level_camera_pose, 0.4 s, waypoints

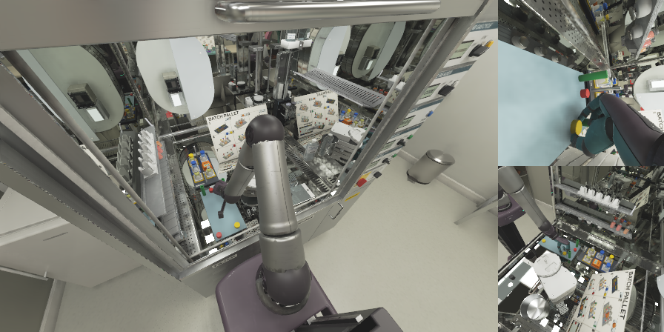R -131 764 536, 23 84 49, -91 0 42, 15, tips 15 25 124, 15 66 125, 7 44 74, -10 40 66, -21 39 60. Base. Camera 784, 0 72 70, 100 0 0
R467691384523584549409500542015t500500500i500500500m500500500r500500500l500500500 B500500500

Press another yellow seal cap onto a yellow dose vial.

R467680385523584549409500542000t501520495i503481494m500500495r500500495l501501496
